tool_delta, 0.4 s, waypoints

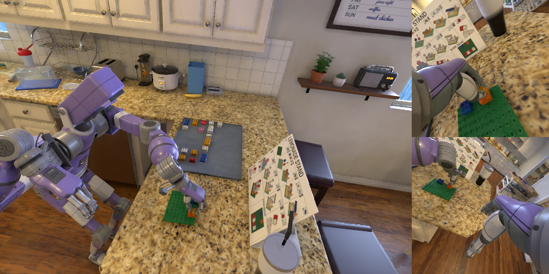R -336 537 383, 0 100 0, 96 0 -28, 96, tips 15 -12 123, 21 106 124, 4 106 125, -13 107 122. L 9 730 511, 0 100 -4, -99 0 12, 7, tips 15 -36 124, 23 -58 125, 7 -58 125, -11 -43 55. Base. Camera 782, 5 58 81, 100 -8 0

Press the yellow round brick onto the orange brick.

R500499500 L501500500500500500493t501482493i498509497m499509496r500500500 B500500500
